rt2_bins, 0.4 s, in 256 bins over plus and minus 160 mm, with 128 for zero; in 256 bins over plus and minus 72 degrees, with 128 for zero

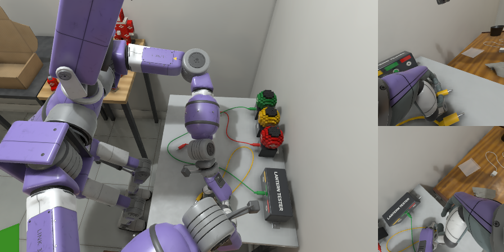R 508 -252 201, 9 73 -68, 30 -67 -68, 9, tips 18 29 106, 18 64 107, 7 43 74, -10 40 66. L 475 -174 -5, -17 -28 -94, -85 52 0, 0, tips 18 -35 105, 20 -57 107, 7 -43 68, -10 -40 60. Base. Camera 430 -422 823, -6 58 -81, 100 8 -2

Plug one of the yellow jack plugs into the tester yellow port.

0 128 128 128 128 128 128 229 128 128 128 128 128 128 128 128 128 128 128 128 128 128 132 128 128 128 255 127 132 130 127 125 130 128 128 125 128 127 126 128 128 128
